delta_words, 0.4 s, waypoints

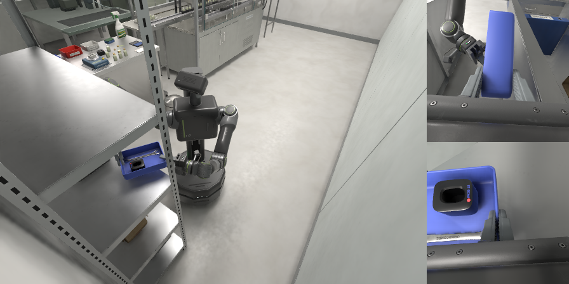R -412 785 621, 27 77 -58, -91 0 -42, 4. L -219 794 649, -96 0 26, 0 100 0, 45. Camera 1810, 2 71 70, 100 -3 0

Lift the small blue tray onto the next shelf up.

R right 79 up 1 away 133 tipaway 0 close 4 L right 79 away 133 tipaway 0 close 10
